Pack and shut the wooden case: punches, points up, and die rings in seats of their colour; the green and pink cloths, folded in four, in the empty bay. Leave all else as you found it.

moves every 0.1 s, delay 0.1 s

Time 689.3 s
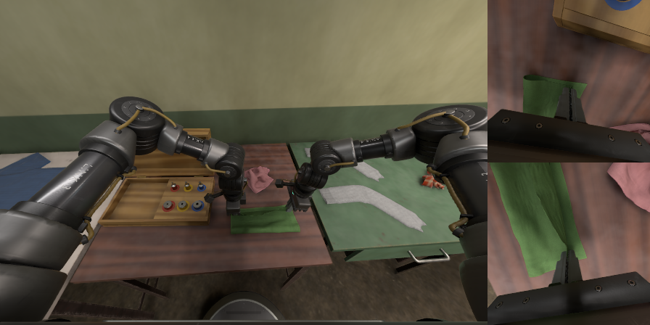C545 R543656336483598499496500600014e603552321 L488656332500600500496500600002e438553329 E500545

hold
R500500500 L500500501
R499500504 L500500505
R499500509 L500500509
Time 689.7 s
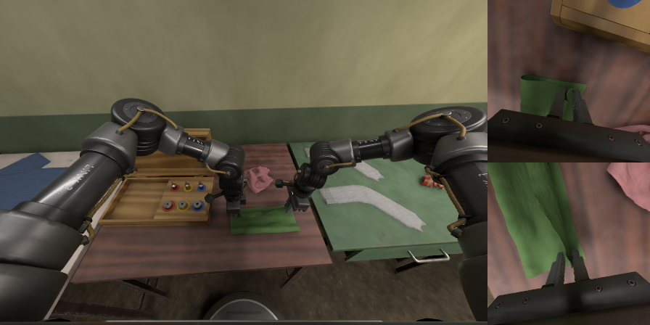C545 R543656337483598499496500600016e603552321 L488657333500600500496500600016e438553330 E500545

R499499513 L499499513
R499500513 L499500513
R500502510 L499502510
R500505505 L500505505
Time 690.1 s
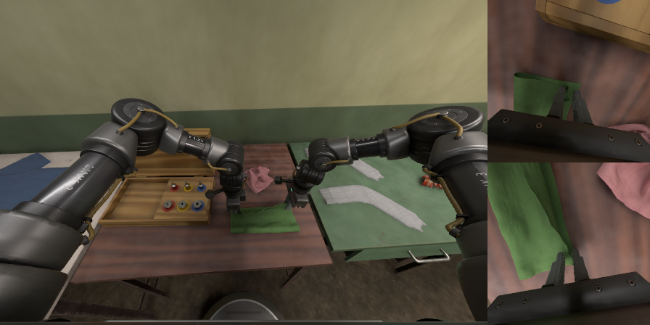C545 R543656341483598499496500600016e601553322 L488657337500600500496500600016e438553329 E500545

R500504502 L500504503
L500502501
hold
hold
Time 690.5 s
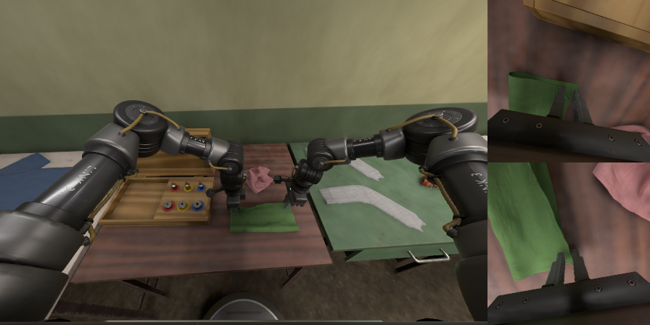C545 R543658342483598499496500600016e601553322 L488658338500600500496500600016e438554329 E500545

R500500500
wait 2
R500492500 L500491500
R500483501500501500513 L500482499500501500524
R500473506500504501500 L500475498500505500500
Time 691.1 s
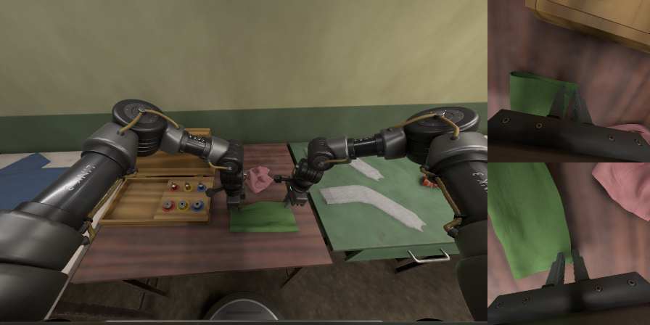C545 R543655342482598500496500600016e602551322 L488655338500600500496500600016e438551329 E500545

R500470511500508502500 L499474497500510500500
R500475519500513503500 L499482496500515500500
R500484524500516504500 L500492495500518500500e500488499
R500491526500517504500 L500498495500519500500e502492499
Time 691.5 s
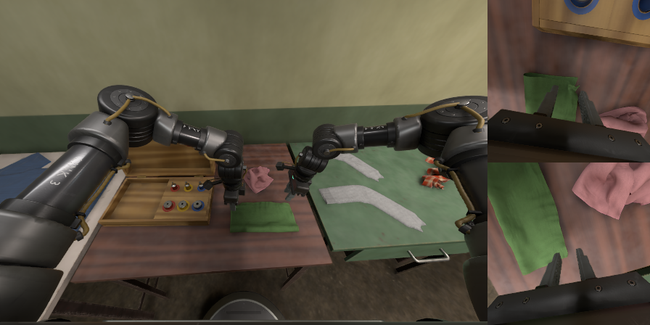C545 R543645349479598503512500599029e604547321 L488647337500600500514500599040e437545329 E500545

R500491527501518505500 L500498496500520500500e502492499
R500491526502518504500 L499498496500519500500e502493499
R500490526502518504500 L499498495500519500500
R500491527502517504500 L499499494500519500500
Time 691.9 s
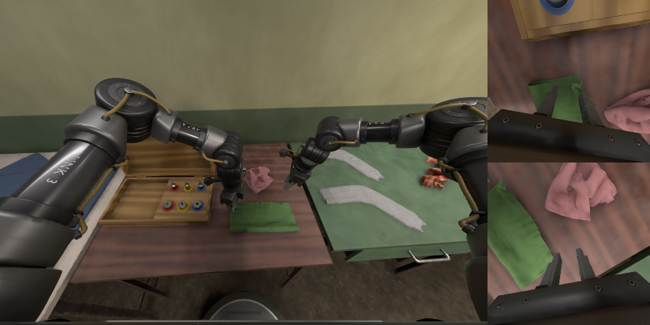C545 R543641360475596510536500593029e605547320 L487647335500600500540500592040e437542329 E500545

R500491527502517504500 L499498495500519500500
R500491525502517504500e497497501 L499498496500519500500
R500492522502515503500e498499501 L499498496500519500500
R501493517502511502500e500499500 L499499494500519500500
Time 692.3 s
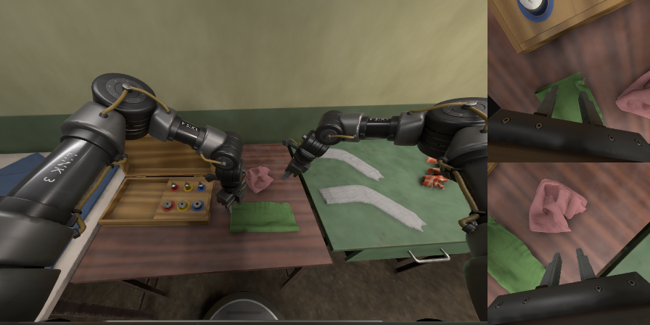C545 R543637370473594518556500583029e605547320 L487646333500600500563500577040e438540328 E500545

R500496511502508501500 L499498495500519500500
R500498506 L500498495500519500500
L500498495500519500500
L499499495500519500500
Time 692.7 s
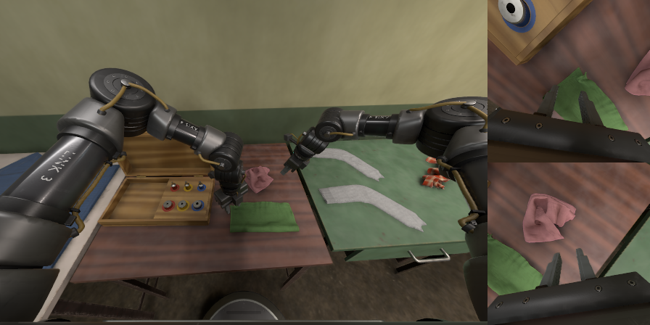C545 R543636373473594522562500578029e604547320 L487645331500600501581500558040e438538328 E500545

L499498495500518500500e505492498
L499498495500519500500
L499498495500519500500
L499498495500519500500
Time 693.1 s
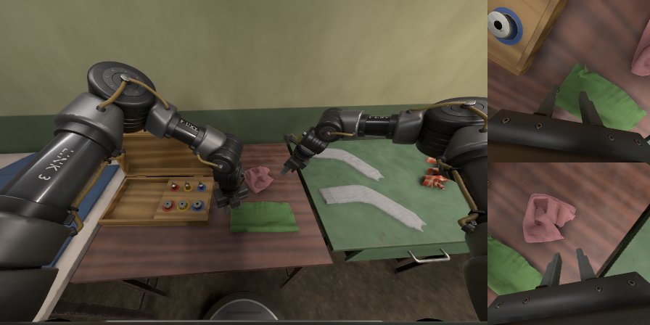C545 R543637373473594522562499578029e604547320 L487644329500600501594500535040e439535327 E500545

L499498495500519500500
L499499495500518500500
L499499496500516500500
L500499497500512501500
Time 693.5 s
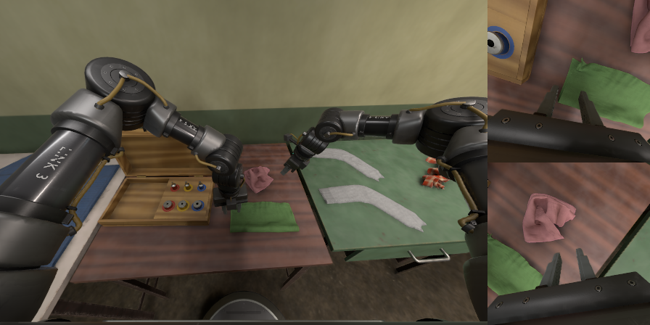C545 R543637373473594522562499578029e604547320 L486644327500600501599500511040e440533327 E500545

L500499498500508500500
L500499499500504500500
hold
hold
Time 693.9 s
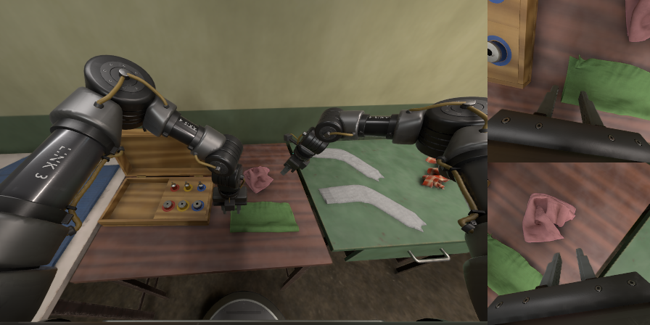C545 R543637373473594522562499578029e604547320 L486644327500600501600500503040e440533327 E500545

hold
L500507501500500499500
L501515503500500498500
L500523505500499497500
L500526507500498496500
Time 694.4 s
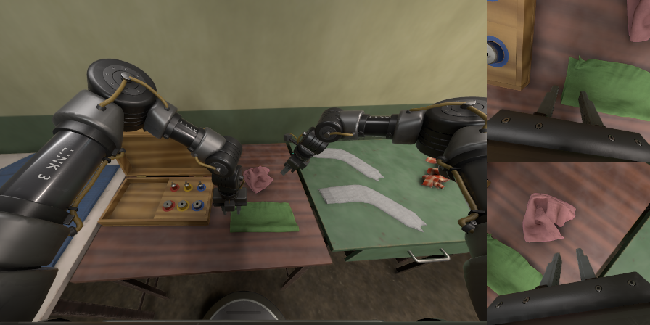C545 R543637373473594522562499578029e604547321 L487647328502600500600498503040e439538328 E500545

L500526505e489531505
L501522503e490534504
L501517500500500499500e491526503
L500512500500500499491e495517501
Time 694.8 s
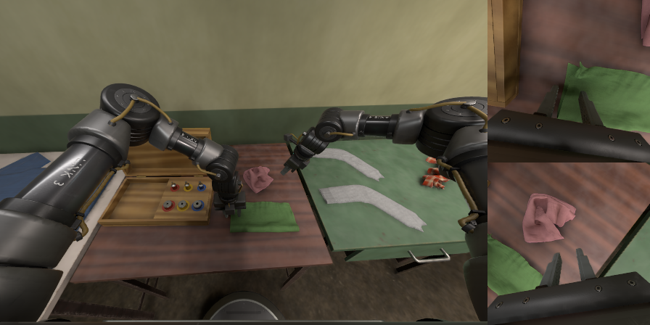C545 R543636373473594522562499578029e604547320 L487657329505600500600495505040e436549329 E500545

L501506500e500508500
L503503500500500500483e502505500
L506503501e503505500
L505503500500500500490
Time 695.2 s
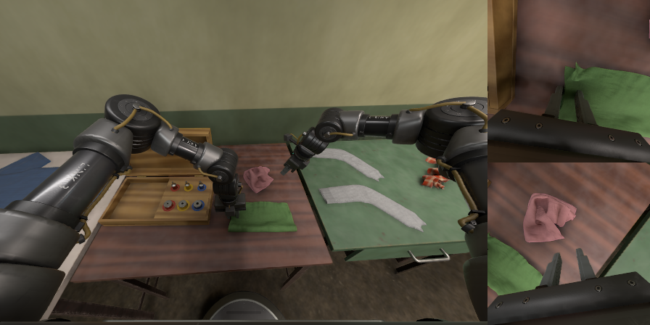C545 R543637373473594522562499578029e604547321 L487659330505600500600495505022e436552330 E500545

L504503500
L503503500500500500493
L504503499500500500493
L505504499
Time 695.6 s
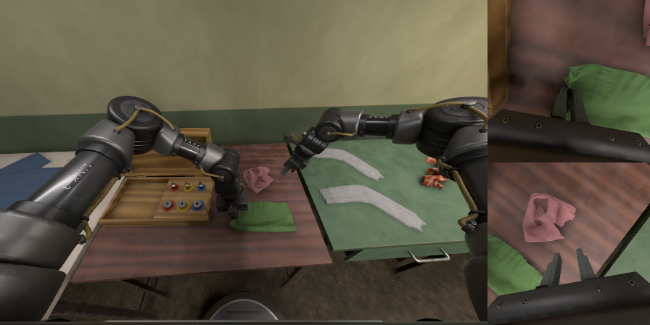C545 R543636373473594522562499578029e604547321 L489658330506600501600494505007e437552330 E500545

hold
L503503500
L501502500
L501500500
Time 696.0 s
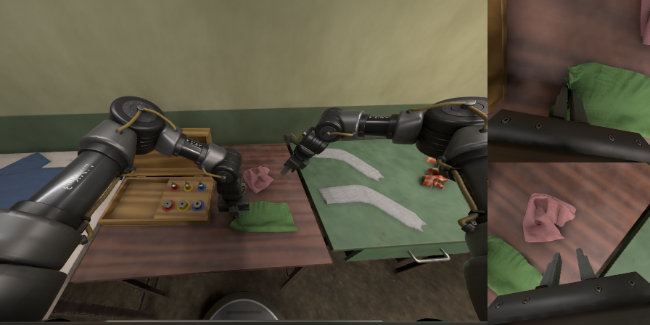C545 R543636373473594522562499578029e604547321 L490658330505600501600495505007e438552330 E500545

hold
L500500500500500500490
hold
hold
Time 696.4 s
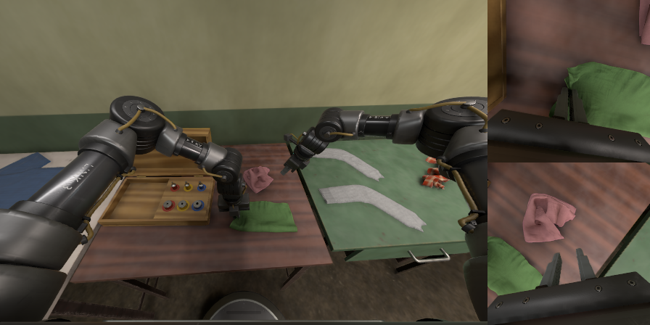C545 R543636373473594522562499578029e604547321 L490658330505600501600495505004e437551330 E500545

hold
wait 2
L500496500500500502500
L502489500499500504500
L506480500499500504500
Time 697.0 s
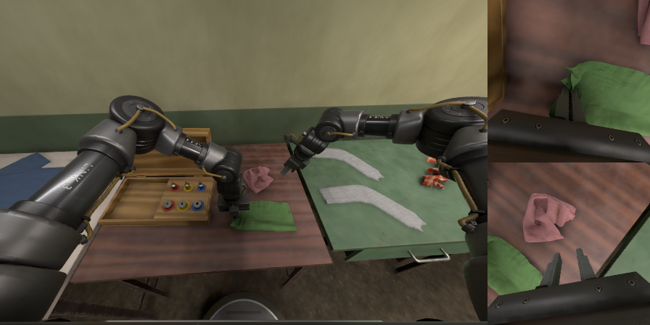C545 R543636373473594522562499578029e604547320 L490657330504600501600496504003e439550329 E500545

L509475500500500504500
L512473499
L514475499
L512480500
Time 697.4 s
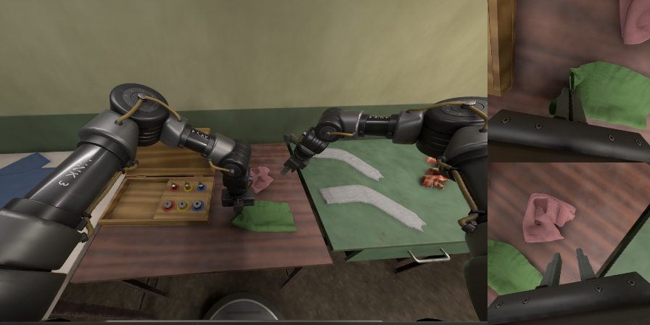C545 R543636373473594522562499578029e604547320 L494647330500600501600500505003e444542328 E500545

L509486501
L505492501
hold
hold
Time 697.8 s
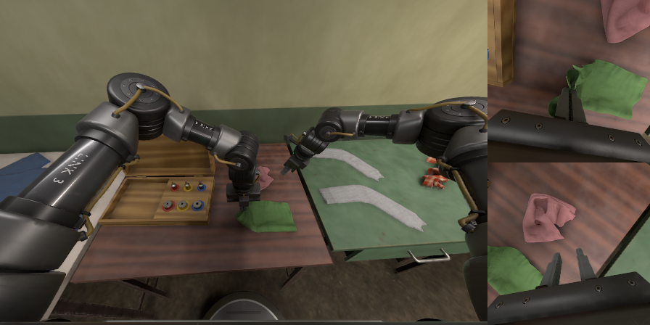C545 R543636373473594522562499578029e604547320 L497642330500600500600500505003e446540328 E500545

hold
L502491500
L506480500
L510466500e505473494
L512456500e506466491
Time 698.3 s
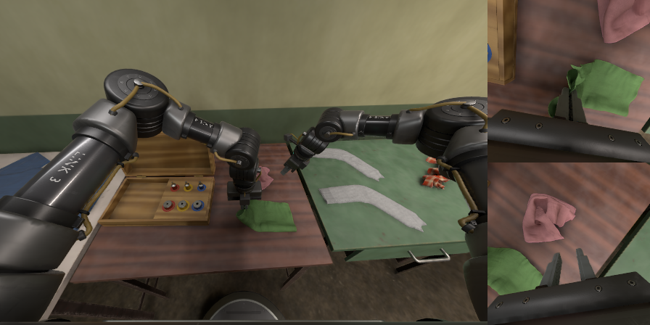C545 R543637373473594522562500578029e604547320 L499637330500600500600500505003e447535326 E500545

L510447500e502461489
L504445499e496461488
R500499500 L495444499e488460487
L488443499
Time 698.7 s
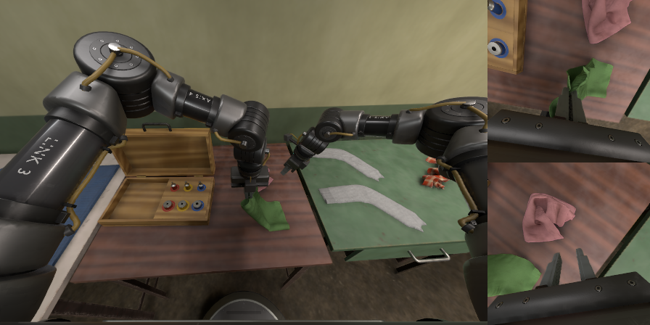C545 R543637373473594522562500578029e604547320 L502617330500600501600500505003e445519322 E500545

L481444499
L476445500
L469449501
L463454503
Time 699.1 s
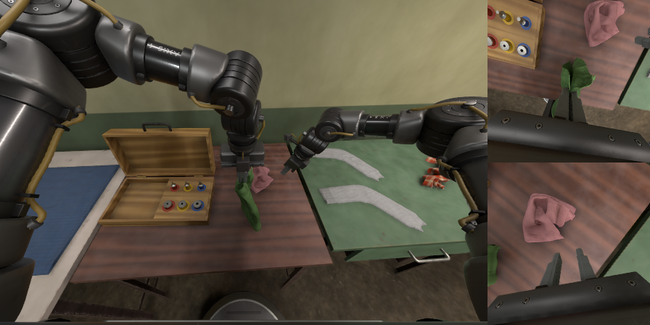C545 R543636373473594522562500578029e604547320 L494594330500600501600500505003e434504315 E500545

L456463506
L449472509e456482483
L445483511499501500500e457483480
L442490512e458485478
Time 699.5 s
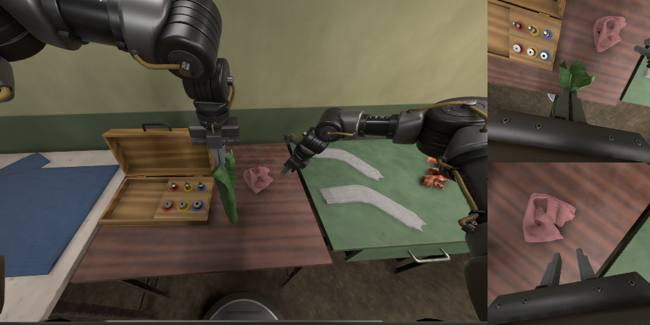C545 R543637373473594522562500578029e604547320 L476580332500600500600500504003e416496308 E500545

L441493513500501501500e459491480
L441494513e460498483
L442494514e462501484
L441495514500501500500e464502484
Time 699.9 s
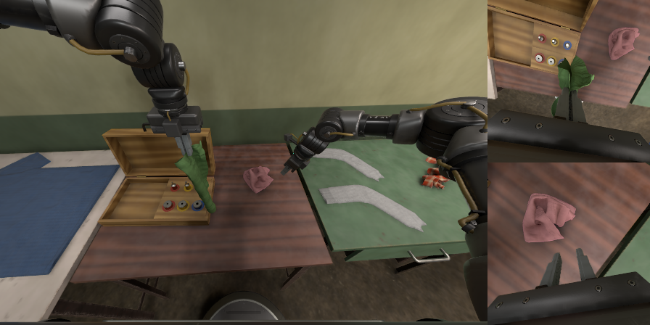C545 R543636373473594522562499578029e604547320 L452577337500600500600500503003e400495301 E500545

L442494513
L441495512
L443499512
L446505511
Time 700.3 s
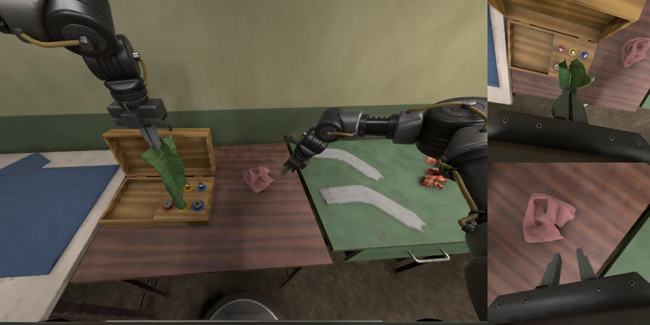C545 R543637373473594522562499578029e605547320 L429576343501600500600499502003e387497294 E500545

L455517508500501501500
L463528504e480515497
L470534501
L473534500
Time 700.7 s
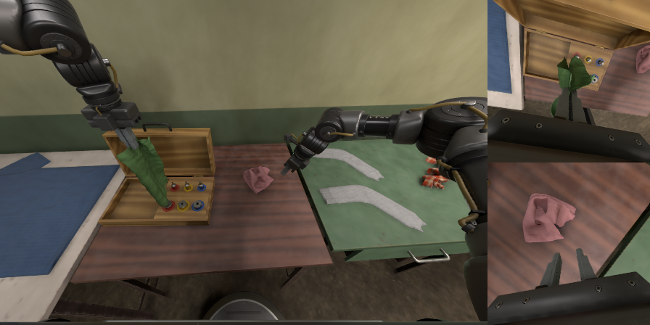C545 R543637373473594522562499578029e605547320 L411583345500600500600500501003e379503293 E500545

L473530500e479524499
L471527500e479522497
L469525500e481519495
L468524499e484515494
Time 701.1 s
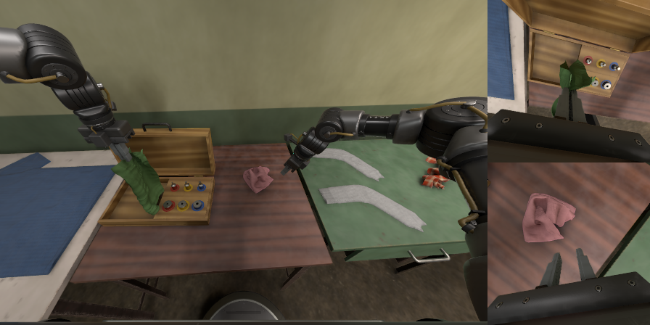C545 R543637373473594522562499578029e605547320 L400595345500600500600500501003e371511292 E500545

L469524499
L469524500
L470524500
L470524499e483525495
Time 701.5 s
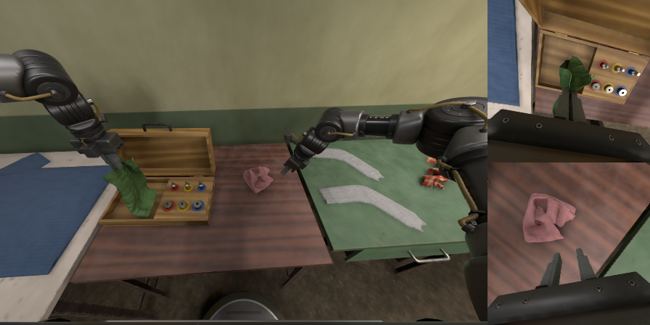C545 R543636373473594522562499578029e604547320 L387605345500600500600500501003e365518290 E500545

L470525499e482528494
L469525499
L469525500
L470524500e489522496
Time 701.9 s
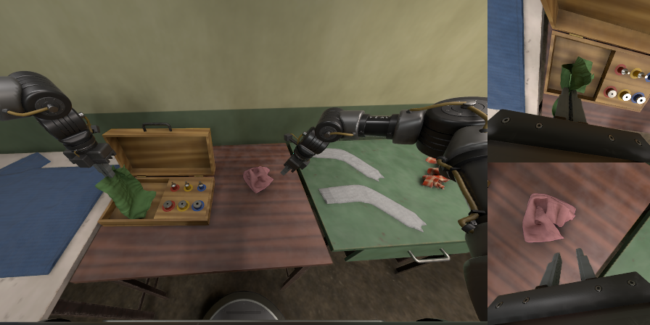C545 R543636373473594522562499578029e605547320 L375615345500600500600500501003e360527289 E500545

L470525499e489523495
L471524499
L475521500
L481515500e495515498
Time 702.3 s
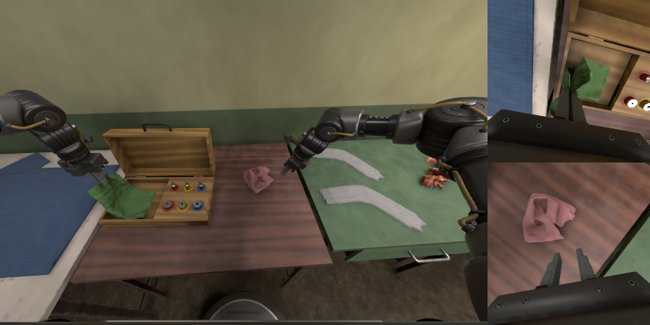C545 R543636373473594522562499578029e605547320 L363625344500600500600500501003e357535288 E500545

L490508500
hold
hold
hold
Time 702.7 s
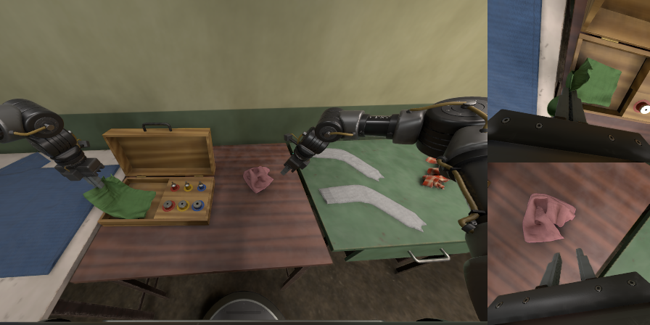C545 R543636373473594522562499578029e605547320 L359628344500600500600500501003e356538287 E500545

hold
hold
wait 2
L508501498
L516504496
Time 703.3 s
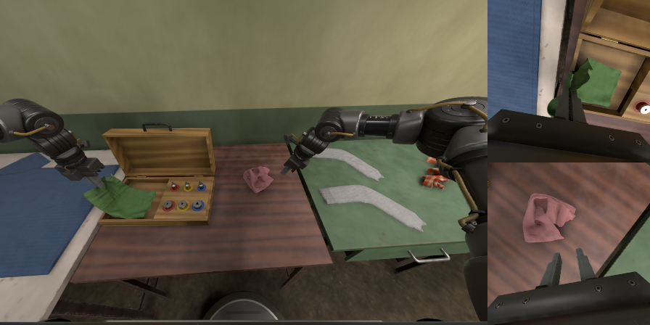C545 R543636373473594522562499578029e605547320 L360628344500600500600500501003e356538287 E500545

L524507494
L529510494
L532513495
L532516497
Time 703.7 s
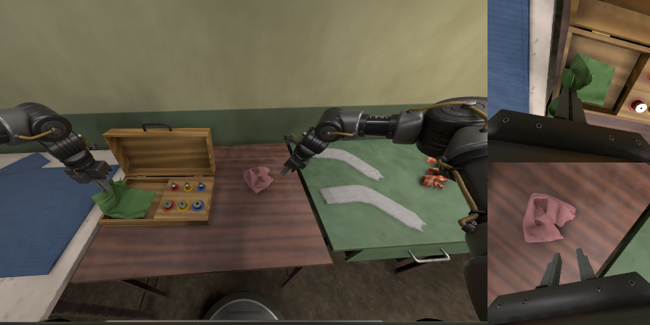C545 R543636373473594522562499578029e605547320 L370631342500600500600500501003e356539288 E500545

L531517499
L530518499
L528519500
L525520500
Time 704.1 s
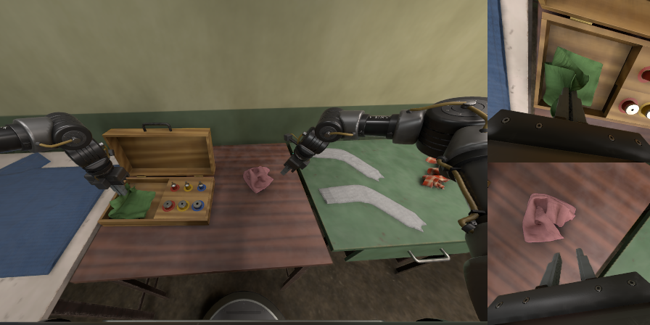C545 R543636373473594522562499578029e605547320 L382638342500600500600500501003e359543293 E500545

L521521500
L519521500
L515520500
L512518500e506508508
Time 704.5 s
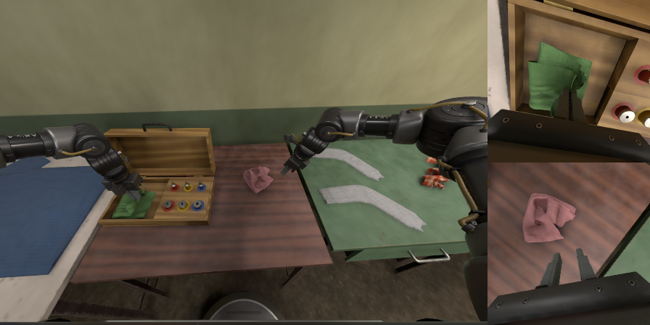C545 R543636373473594522562499578029e605547320 L390647342500600500600500501003e363547298 E500545

L509516500e507506508
L506513500
L504507500
hold
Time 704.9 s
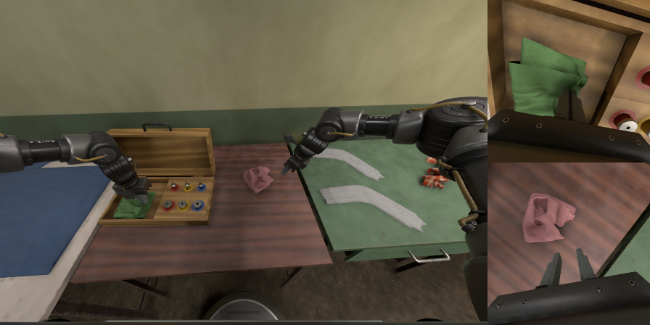C545 R543637373473594522562499578029e604547320 L394653342500600500600500501003e365550300 E500545

hold
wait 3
L499501500
hold
hold
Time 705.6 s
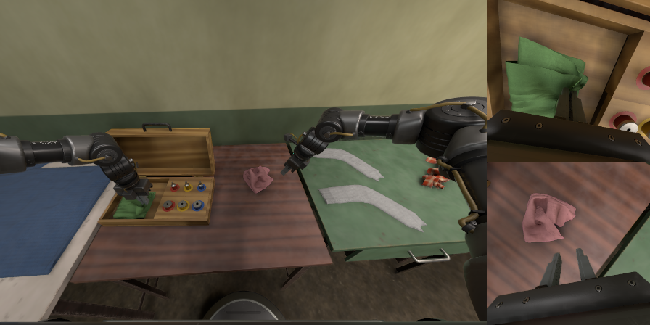C545 R543637373473594522562499578029e604547320 L394653342500600500600500501003e365550300 E500545

hold
R500490500 L499500500500500500510
R499481500499501500500 L500500500
R497475501498505498500 L505499500
R494479502496510496500 L511498500
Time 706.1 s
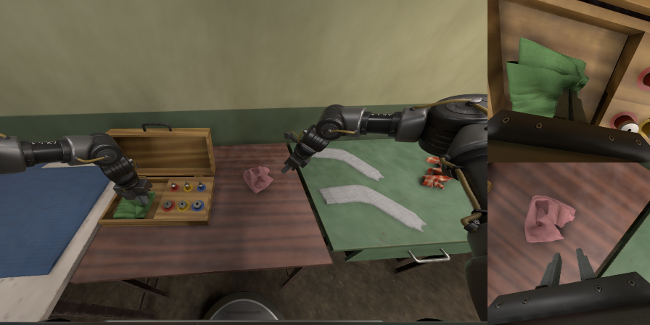C545 R543632373474594521563500578029e604543320 L393653342500600500600500502013e365550300 E500545

R491494504495514494500 L515496500
R489510504493516494500 L515494500
R489521503492517494500 L512488501
R489521504492518494500 L507481501
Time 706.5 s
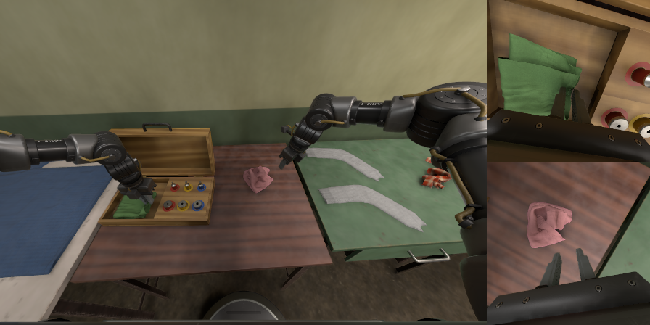C545 R539631374484597518577501564029e592543325 L399651342500600500600500501013e367548302 E500545

R489521503492518494500 L504473500
R489520502492517494500 L502468499
R489520501491516495500 L501463499
R489518502492516496500 L501461500
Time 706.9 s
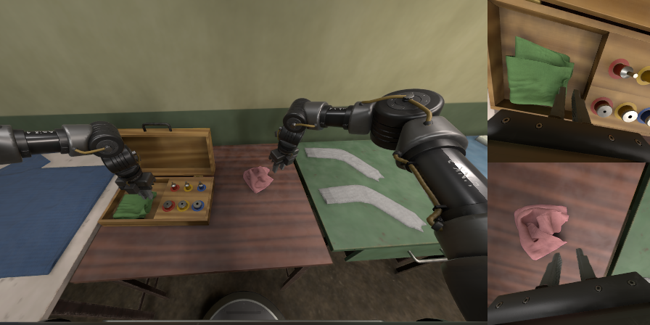C545 R535639376496600509590500544029e576549329 L401640342500600500600500501013e366542300 E500545

R492514502494513497500 L501468500e500479495
R494509501496508499500 L501478500
R498505500498504500500 L501489499
L501495500
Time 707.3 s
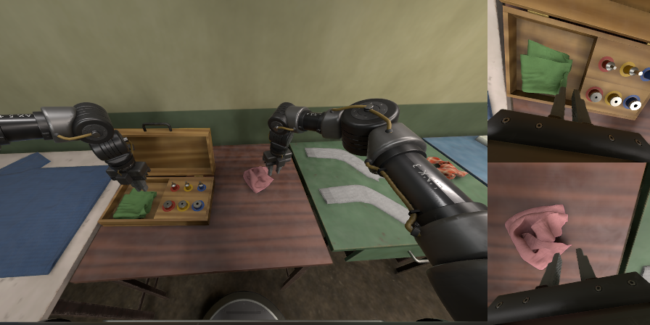C545 R532645376499600500596501529029e567553330 L401629342500600500600500501013e365536299 E500545

hold
L500500500
hold
R500503500
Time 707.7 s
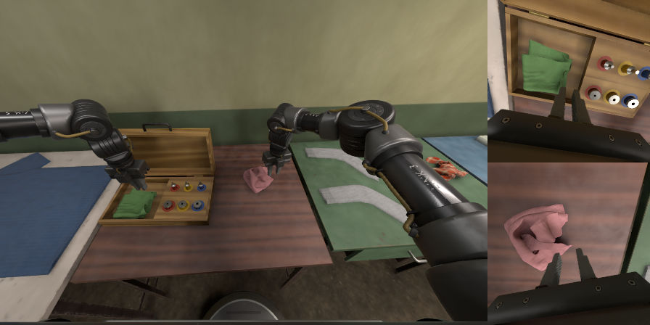C545 R532645376499600500596500528029e567553330 L401628342500600500600500501013e366535299 E500545

R500509500
R500517500500500501500
R500523500
R500525500499500501500
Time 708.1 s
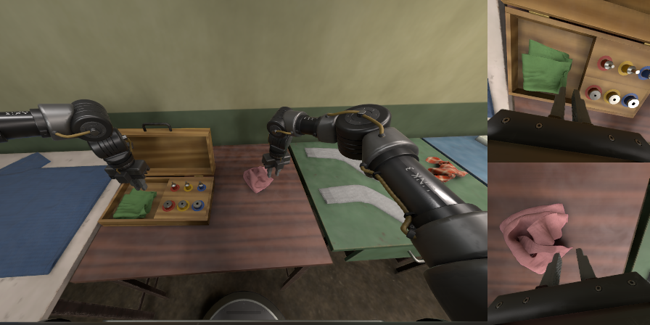C545 R532651376499600500596501528029e566558330 L401628342500600500600500501013e366535299 E500545

R500523500
R499518500500500501500
R500513500
R500507500
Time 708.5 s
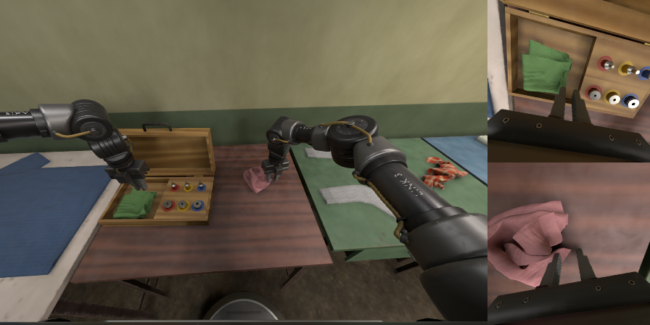C545 R532658376498600500596502528029e564563330 L401628342500600500600500501013e366535299 E500545

hold
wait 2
R500503500500500500495
hold
hold
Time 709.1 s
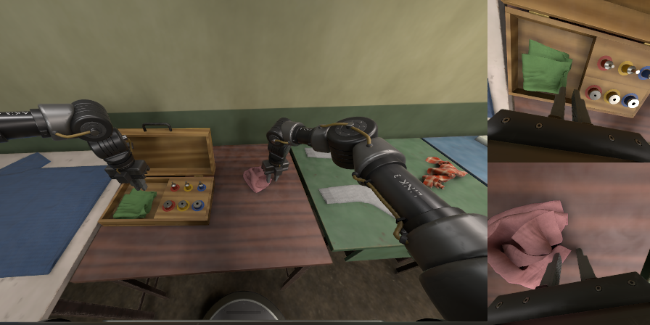C545 R532659377497600500596503528029e564563330 L401628342500600500600500501013e366536299 E500545

hold
R501503499500500499494
R500503499
hold
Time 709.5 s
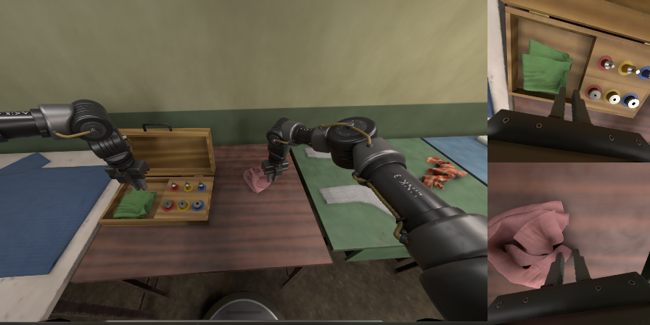C545 R531658377497600500596502528018e564563330 L401628342500600500600500501013e366536299 E500545

hold
R501503499499500500494
hold
R501503499500500500494
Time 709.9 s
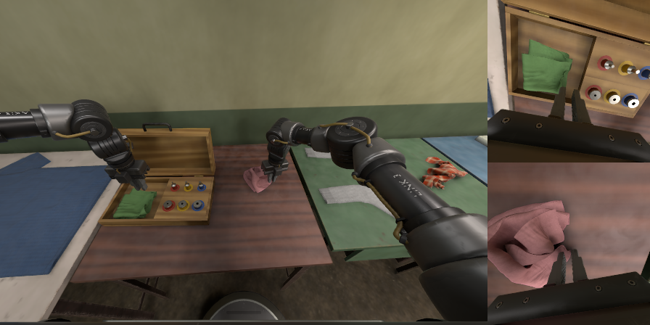C545 R531658377497600500596503528012e564563330 L401628342500600500600500501013e366536299 E500545

R500503499500500499494
R500503499500500499495
hold
hold
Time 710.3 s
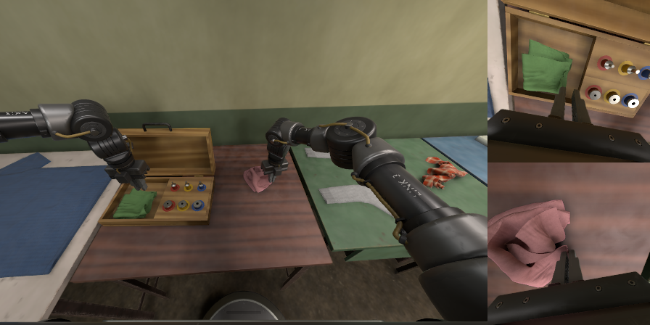C545 R531658376498600500596502528002e564563330 L401628342500600500600500501013e365535299 E500545

R500501500
R500500500
hold
R501499499
hold
